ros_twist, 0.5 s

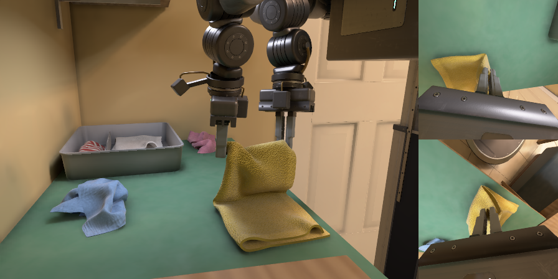R 348 62 131, 7 18 -98, -75 66 7, 8. L 496 89 133, 1 -19 -98, -20 -96 19, 4. Base. Camera 617 674 301, -16 -96 -24, -99 16 0

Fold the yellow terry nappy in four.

right_twist: {linear: {x: -0.006, y: 0.090, z: -0.055}, angular: {x: 0.07, y: -0.01, z: 0.05}}
right_gripper: {position: 0.008}
left_twist: {linear: {x: -0.006, y: 0.092, z: -0.056}, angular: {x: -0.08, y: 0.05, z: 0.22}}
left_gripper: {position: 0.001}
cmd_vel: {linear: {x: 0.000, y: 0.000}, angular: {z: 0.000}}
